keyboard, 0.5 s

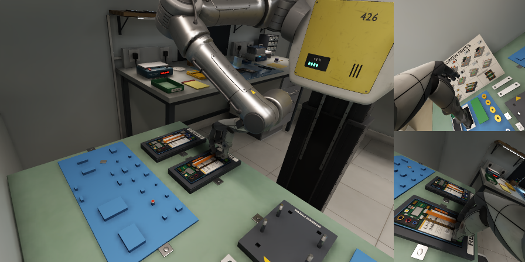R 91 396 554, -17 98 -8, -57 -3 82, 0, tips 18 41 123, 19 62 125, 7 48 67, -12 46 60. L 254 118 105, 0 100 0, 76 0 66, 104, tips 9 10 133, 25 -112 135, 7 -113 135, -11 -113 131. Base. Camera 1229, 4 50 87, 100 -7 0

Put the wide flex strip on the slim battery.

R> f7
